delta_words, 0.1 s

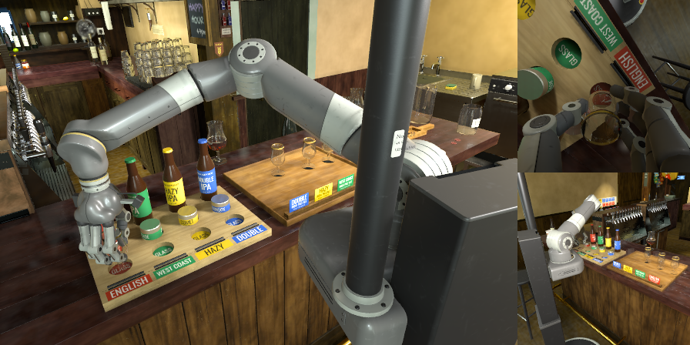R -379 536 659, 0 100 -1, -14 -1 -99, 48, tips 0 -39 176, 30 19 178, 0 32 178, -30 14 179. Base. Camera 622, -2 46 89, 100 4 0

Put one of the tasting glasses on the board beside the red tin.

R up 1 open 4t500497500i500503500m500503500r500503500 B500500500
